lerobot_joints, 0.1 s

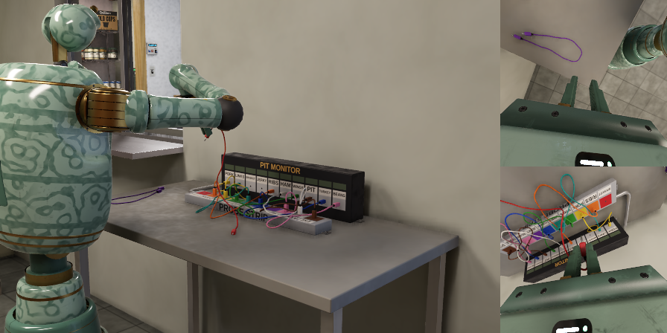R joints 92 23 -69 105 101 -121 -55, 541 -58 1100, 50 8 -86, 13 98 17, 11. L joints 81 89 -58 120 146 -111 -7, 366 370 1085, 7 -29 -96, -97 -23 0, 23. Torso joints 327. Base. Camera -684 -1436 1311, 71 68 -18, 69 -72 0
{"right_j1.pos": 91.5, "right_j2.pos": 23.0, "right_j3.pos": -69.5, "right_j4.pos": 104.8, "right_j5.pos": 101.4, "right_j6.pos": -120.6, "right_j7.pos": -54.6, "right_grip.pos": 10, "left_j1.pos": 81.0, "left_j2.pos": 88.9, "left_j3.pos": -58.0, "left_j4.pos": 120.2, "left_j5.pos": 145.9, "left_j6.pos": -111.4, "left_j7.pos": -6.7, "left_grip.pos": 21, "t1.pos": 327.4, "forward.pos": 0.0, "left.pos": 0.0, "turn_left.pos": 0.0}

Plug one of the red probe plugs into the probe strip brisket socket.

{"right_j1.pos": 81.6, "right_j2.pos": 18.5, "right_j3.pos": -66.6, "right_j4.pos": 100.2, "right_j5.pos": 84.1, "right_j6.pos": -114.7, "right_j7.pos": -67.5, "right_grip.pos": 0, "left_j1.pos": 80.5, "left_j2.pos": 88.9, "left_j3.pos": -58.5, "left_j4.pos": 120.1, "left_j5.pos": 145.2, "left_j6.pos": -110.5, "left_j7.pos": -7.4, "left_grip.pos": 21, "t1.pos": 331.0, "forward.pos": -0.1, "left.pos": 0.2, "turn_left.pos": 0.0}
